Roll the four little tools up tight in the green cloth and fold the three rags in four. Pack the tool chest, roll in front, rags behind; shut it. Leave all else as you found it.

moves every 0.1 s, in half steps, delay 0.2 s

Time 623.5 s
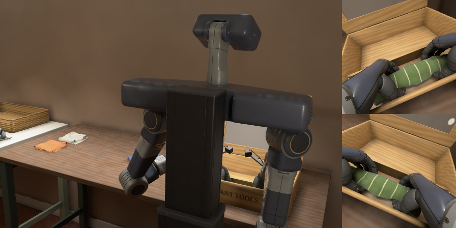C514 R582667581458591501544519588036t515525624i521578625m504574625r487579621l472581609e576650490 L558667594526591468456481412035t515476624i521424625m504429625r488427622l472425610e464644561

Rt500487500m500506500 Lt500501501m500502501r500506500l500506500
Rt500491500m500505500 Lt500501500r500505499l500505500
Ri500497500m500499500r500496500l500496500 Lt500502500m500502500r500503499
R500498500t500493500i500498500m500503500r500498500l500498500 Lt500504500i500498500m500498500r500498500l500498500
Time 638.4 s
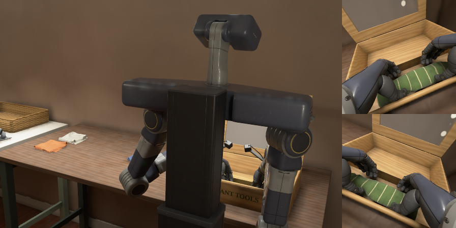C514 R583660584463592509545509589046t515518624i521579626m504577625r488580622l472582610e576650489 L560660596530592476455491411046t515482624i521420625m504423625r487420622l473417609e465644561

Rt500504500i500495500m500501500 Lt501496500i500506500m500499500
Rt501508499i500495499 Lt501494499
Rt501505500i500498500 Lt500495500i500501500
Rt500495500i500504500m500502500r500499500l500499500 L499500501t499507501i500495500m500496501
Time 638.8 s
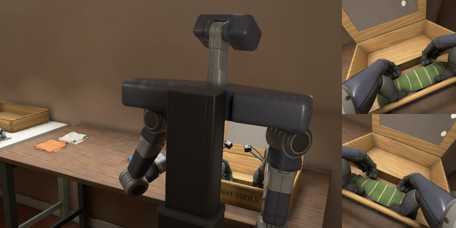C514 R583660583463592509545509589045t515517624i521577626m504577625r488580622l472582610e576650489 L559660596530592476455491411044t515482624i521423625m504423625r487420622l473417609e465644561

R501498499r500500499l500500499 Lm500495501
Ri500504500 Li500496500
R500500500t500496500l500501500 Lt500503500m500495500
Rt500496500 Lm500494500
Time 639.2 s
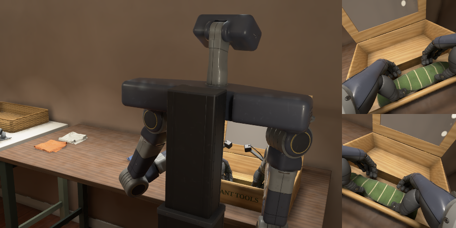C514 R583660583463592509545509589044t515519624i521577625m504578625r488580622l472581610e576650489 L559659596530592475455491411044t515482624i521423625m504423625r487420622l473417609e465644561

Rt500496500m500502500r500500501 Lt500503499
R500500497t499495501m500503501 Lt500504499m500493500
hold
Rt499494500 Lt500506500m499492501
Rm500503500 Lt500507500
R500498497 Lt500508500m499491501
R500492500t499494500 L500494500t500509500
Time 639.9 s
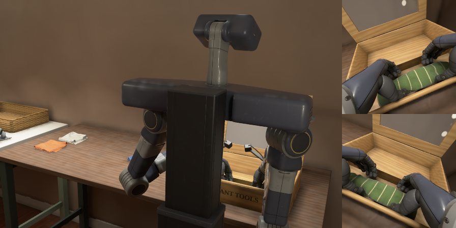C514 R583659584463592509545509589048t515516625i521579625m504578626r488580622l472582609e577650490 L559660596530592475455491411047t515483624i521420625m504422625r487420622l473417609e465644561

R500486500t499493500m500504500 L500486500m499491500
R500478500 L501476501t501510500m499490500
R500474500 L501472501
R501470501501500499500m500501500 L501470501
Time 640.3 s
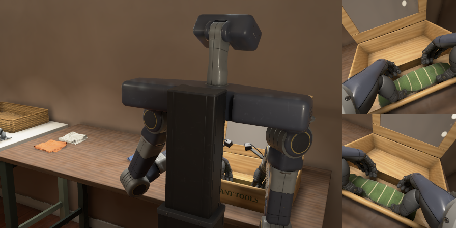C514 R584658584463592509545509589051t515514625i521579625m504580625r488580622l472582609e579650490 L559658597530592475455491411050t515486624i521420625m504420625r487420622l473417609e465644561

R501470501503500500500m500498500 L501470499503500500500m501500500
R501470501503500500500t500502500e550498517 L500470500t500497500m501506500
R501470501t501504500e554496518 L500470500503500500500t499495500m501507500
R503470500501500499500e550494520 L501470501t499494500m500505500
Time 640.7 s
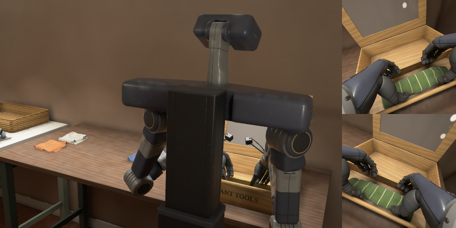C514 R584652585463592510545508589055t514510624i521579625m504581625r488580622l472582609e588650493 L560651597530592477455492411061t516493624i521420625m504413625r487420622l473417609e469644564

R501470501504500498500e545492520 L501470501503500497500
R501470501e542492520 L500470503
R503470503t500501500e539490523 L500472506
R507472504501500499500e538488524 L500474508503500500500
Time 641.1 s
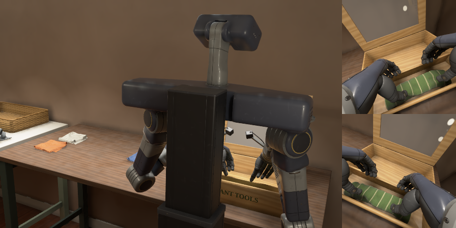C514 R584646585464593512545506589051t515513624i521579625m504580625r488580622l472582609e599649497 L560646598531592478455494411053t515488624i521420625m504419625r487420622l473417609e470643570

R512474508 L499476513
R514476508503500500500 L498476514501500499500
R514476508 L498476517501500499500
R514476508501500499500 L498476517
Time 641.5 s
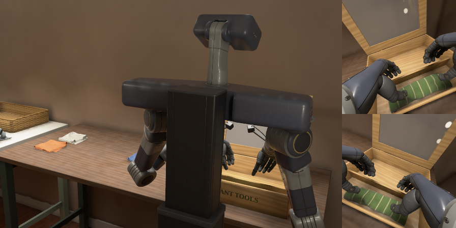C514 R587639587465593513545505589051t515514624i521579625m504580625r488580622l472582609e607646503 L560640601532593479455495411052t515487624i521420625m504420625r487420622l473417609e471640576

R514476508503500497500 L496476516503500500500
R517478508 L496476516504500498500
R514478508 L498476517
R514476508503500500500 L498476517501500499500
